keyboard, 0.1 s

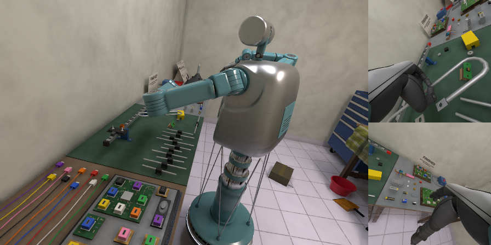R 371 291 1471, 0 100 0, -75 0 66, 96, tips 15 -12 123, 21 106 124, 4 106 125. L -73 474 1065, 0 100 0, 55 1 -84, 0, tips 18 -38 105, 19 -54 108, 7 -44 63. Base. Camera 1376, 6 44 90, 99 -14 0

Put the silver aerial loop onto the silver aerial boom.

L> a14 r2 s13 e3 index 1 1 0
